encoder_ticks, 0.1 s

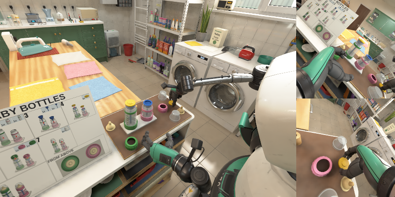R joints 114 82 -116 124 49 -83 98, 459 -386 900, 1 1 -100, 64 -77 0, 39, tips 15 19 124, 24 74 125, 7 74 125, -10 40 60, -21 40 55. L joints 41 23 -86 136 -37 -94 147, 365 -85 958, 60 -73 -34, -77 -63 0, 70, tips 15 -4 125, 24 -89 126, 6 -90 126, -10 -40 66, -21 -39 60. Torso joints 230. Base. Camera 198 234 1420, 46 -64 -61, -78 -62 6
3348,2984,724,3456,2601,1105,3161,39,15,19,124,24,74,125,7,74,125,-10,40,60,-21,40,55,2519,2308,1070,3597,1622,974,3722,70,15,-4,125,24,-89,126,6,-90,126,-10,-40,66,-21,-39,60,230,0,0,2048

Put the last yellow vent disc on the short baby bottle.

3383,2979,777,3463,2659,1045,3125,25,16,34,121,23,65,123,6,65,123,-10,41,57,-21,41,54,2519,2309,1070,3597,1622,974,3723,71,15,-4,125,24,-89,126,6,-90,126,-10,-40,66,-21,-39,60,230,0,0,2048
